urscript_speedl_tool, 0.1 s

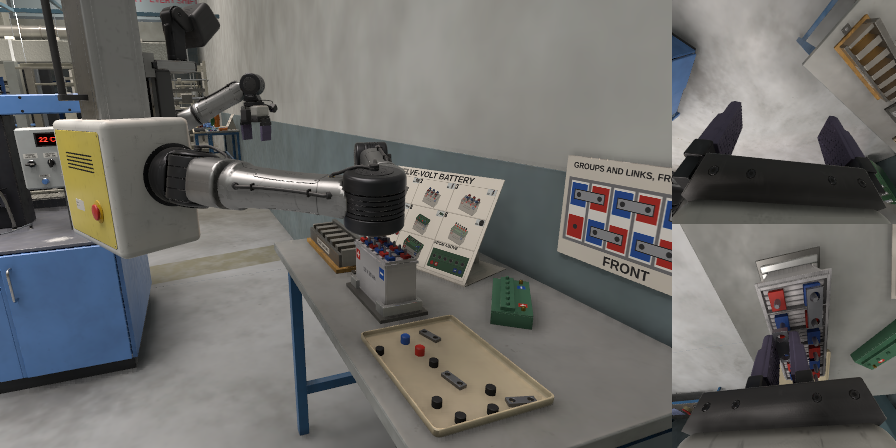R 77 302 1012, 0 100 0, 95 0 32, 16. L -281 110 1538, 0 100 0, 74 0 -68, 94. Base. Camera 477, -1 27 96, 100 3 0

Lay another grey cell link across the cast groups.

speedl(in_tool([-0.010, 0.003, 0.026, 0.00, 0.00, -0.05]), a=5) # right
rq_move(233) # right
speedl(in_tool([0.000, 0.000, 0.000, 0.00, 0.00, 0.00]), a=5) # left
rq_move(0) # left
set_base([0.000, 0.000, 0.00])
